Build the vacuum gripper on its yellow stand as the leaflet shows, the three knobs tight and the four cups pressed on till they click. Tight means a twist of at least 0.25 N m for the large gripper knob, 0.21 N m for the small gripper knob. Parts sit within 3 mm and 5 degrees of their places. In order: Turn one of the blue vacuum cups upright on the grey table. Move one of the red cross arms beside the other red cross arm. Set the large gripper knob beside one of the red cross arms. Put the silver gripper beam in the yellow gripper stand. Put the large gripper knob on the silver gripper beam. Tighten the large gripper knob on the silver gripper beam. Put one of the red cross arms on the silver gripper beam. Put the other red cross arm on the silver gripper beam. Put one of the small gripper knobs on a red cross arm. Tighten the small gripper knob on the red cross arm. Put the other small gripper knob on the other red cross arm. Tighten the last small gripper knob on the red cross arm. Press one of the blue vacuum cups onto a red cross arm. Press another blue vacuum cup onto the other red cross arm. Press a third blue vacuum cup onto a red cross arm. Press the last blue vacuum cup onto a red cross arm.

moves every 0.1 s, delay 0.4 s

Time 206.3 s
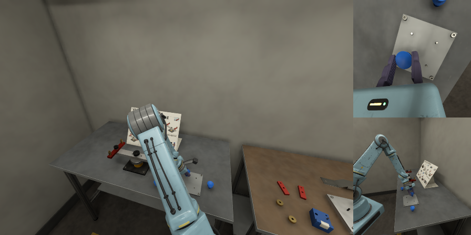C530 R514674382553584513524500403033e473559341

R460459501500471500500
R451467502500469501500
R446477501500469501500
R447491500501472500500
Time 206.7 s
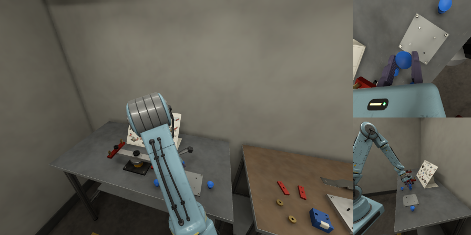C530 R505654381547584527548501412033e480543323

R451501500501475501500
R462508500500481501500
R477511500500488500500
R488510500500494500500
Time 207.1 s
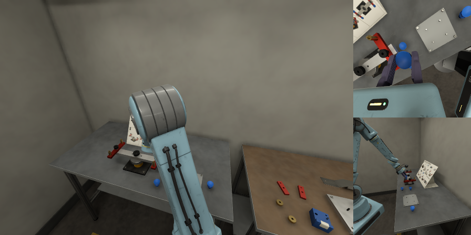C530 R485639382530584545582502443033e487535309

R496506500
R500503500
hold
hold
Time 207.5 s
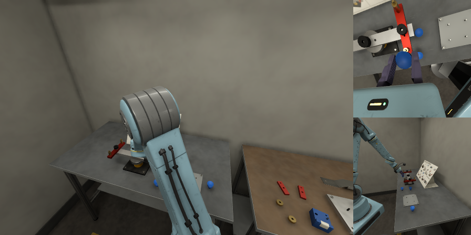C530 R468641382515584553595502469033e483536308

R501500500
hold
hold
hold
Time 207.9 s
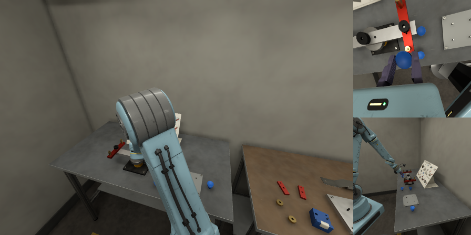C530 R467643382514584553596502471033e481537309

R501501503
R501501506
R502503509
R503504510500500501500
R502505508
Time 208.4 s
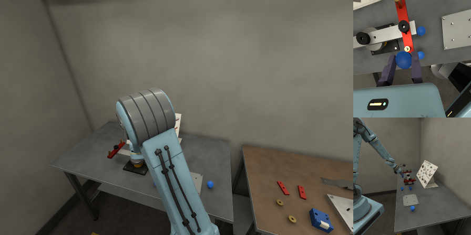C530 R467643382514584553596502471033e481537309

R501506505
R500506502
R500506500
R500505499
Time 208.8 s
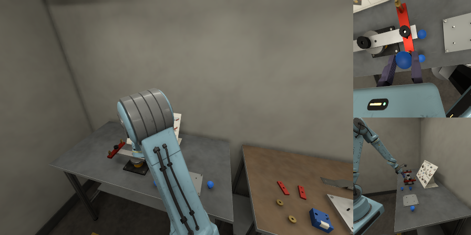C530 R468644386514584553596503471033e481538311

R500504500
hold
R500501500
hold
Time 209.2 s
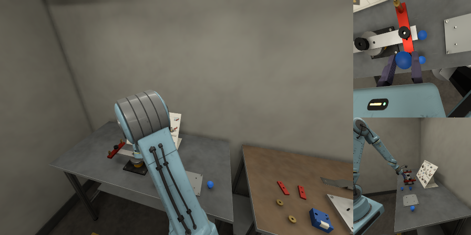C530 R468647386513584553596503471033e478539313

hold
R500501500499500500490
R500501500499500500490
R500501500500500500490
hold
